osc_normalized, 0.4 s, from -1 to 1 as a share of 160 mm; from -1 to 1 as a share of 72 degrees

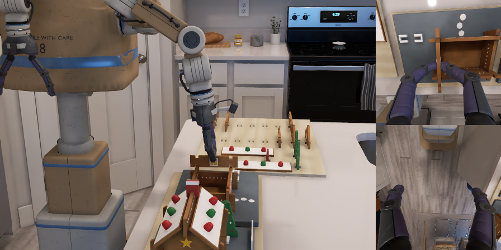R 347 7 290, 0 0 -100, 0 100 0, 126, tips 0 -74 146, 0 74 147. L 350 509 122, -2 16 -99, 100 -1 -2, 2, tips 0 10 145, 0 -8 146. Base. Camera 1588 616 604, -94 -13 -30, -13 99 -2

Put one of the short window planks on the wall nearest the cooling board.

[0.000, 0.000, 0.000, 0.000, 0.000, 0.000, -1.00, 0.000, 0.000, 0.000, 0.000, 0.000, 0.000, 0.000, -0.001, -0.067, 0.000, 0.000, 0.000, 1.00, 0.000, 0.000, 0.000, 0.000, 0.000, 0.000, 0.000, 0.000, 0.000]
